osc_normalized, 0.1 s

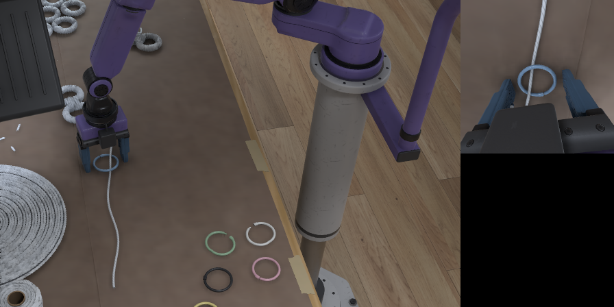R 512 -21 773, 0 0 -100, 98 17 0, 72. Camera 578 1119 1964, -20 -67 -72, -97 24 5

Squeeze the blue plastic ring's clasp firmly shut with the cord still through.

[0.000, 0.000, 0.000, 0.000, 0.000, 0.000, -0.53]
